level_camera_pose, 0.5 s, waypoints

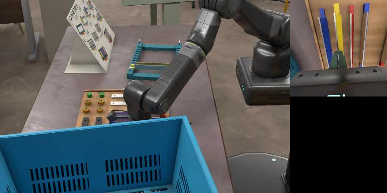R -32 891 1088, 0 100 0, 1 0 100, 2. Base. Camera 951, -1 53 85, 100 2 0
R492723522500600500501500600002 B500500500

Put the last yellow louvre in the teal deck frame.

R494708542500600500501500600000 B499500500
